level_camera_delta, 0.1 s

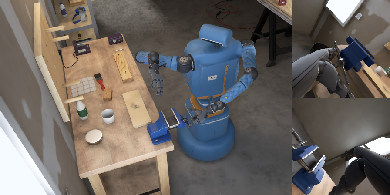R -65 1231 1360, -27 87 -42, 36 -31 -88, 96, tips 16 -12 122, 29 106 124, 6 107 124, -13 40 67. L 134 1456 1322, -90 29 33, 29 -18 94, 86, tips 17 13 122, 33 -140 100, 6 -40 64, -13 -38 60. Camera 1501, -7 69 72, 99 10 0

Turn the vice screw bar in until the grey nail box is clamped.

R499500501t500500500i500500500m500500500r500500500 L491537516498501500499t500500500i500499498m500500500r501501501
